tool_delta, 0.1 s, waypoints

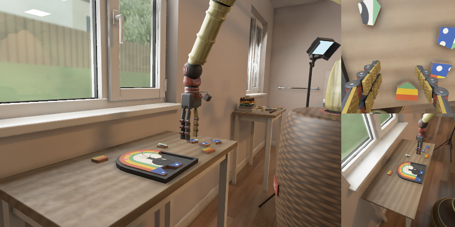R 91 218 984, -1 100 -1, 62 1 78, 64. Camera 289, 0 13 99, 100 -2 0

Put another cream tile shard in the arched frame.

R539593510498500508500
